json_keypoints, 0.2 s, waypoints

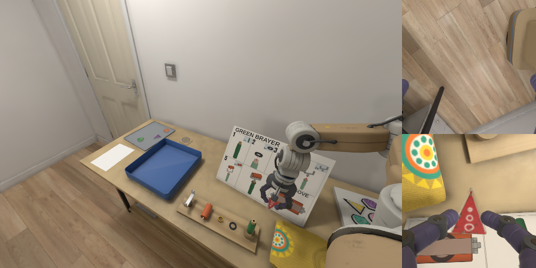R 235 -441 127, 0 0 -100, 95 30 0, 23, tips 0 -19 146, 0 20 147. L 132 614 340, 0 0 -100, 0 -100 0, 126, tips 0 75 146, 0 -74 147. Base. Head -30 35. Camera 90 -45 677, 71 -41 -58, -50 -87 0
{"right": {"points": [235.8, -440.6, 247.0, 215.0, -447.4, 127.1, 255.9, -434.3, 127.0], "thumb": [0.0, -19.3, 145.8], "index": [0.0, 20.3, 146.6]}, "left": {"points": [132.2, 614.6, 460.0, 132.3, 541.4, 340.0, 132.1, 687.5, 339.9], "thumb": [0.0, 74.5, 146.0], "index": [0.0, -74.1, 146.5]}, "base": [0.0, 0.0, 0.000], "head": [-0.521, 0.612]}

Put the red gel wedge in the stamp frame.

{"right": {"points": [238.2, -439.7, 246.7, 224.5, -444.3, 126.8, 250.7, -435.9, 126.7], "thumb": [0.0, -15.0, 144.5], "index": [0.0, 14.1, 145.1]}, "left": {"points": [135.1, 615.4, 459.2, 135.0, 542.2, 339.2, 134.9, 688.3, 339.1]}, "base": [-45.2, -14.4, -0.016]}
